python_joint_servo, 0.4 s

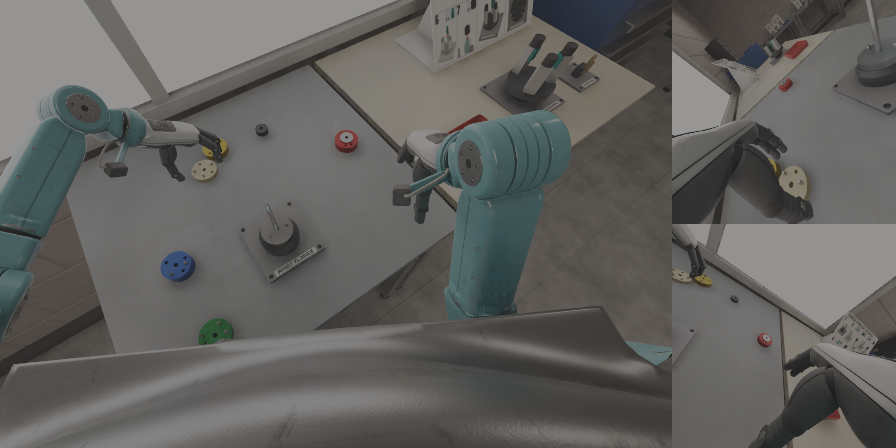R joints 13 -4 -17 144 -13 -115 7, 380 -156 961, -1 0 -100, 100 0 -1, 96, tips 15 -12 123, 21 106 124, 4 106 125. L joints 41 35 -28 78 70 -71 -45, 543 255 851, 0 0 -100, -53 85 0, 72, tips 15 -3 124, 21 -90 125, 4 -90 125. Torso joints 323. Base. Camera 125 -6 1358, 44 -4 -90, -9 -100 0
right.servo_j([0.228, -0.072, -0.294, 2.508, -0.227, -2.007, 0.126])
right.gripper.move(0.096)
right.move_thumb(0.015, -0.012, 0.123)
right.move_index(0.021, 0.106, 0.124)
right.move_middle(0.004, 0.106, 0.125)
left.servo_j([0.718, 0.615, -0.482, 1.366, 1.213, -1.241, -0.791])
left.gripper.move(0.072)
left.move_thumb(0.015, -0.003, 0.124)
left.move_index(0.021, -0.090, 0.125)
left.move_middle(0.004, -0.090, 0.125)
torso.move(0.323)
base.move(0.000, 0.000, 0.000)

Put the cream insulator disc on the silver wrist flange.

left.servo_j([0.888, 0.537, -0.535, 1.065, 1.329, -1.379, -1.192])
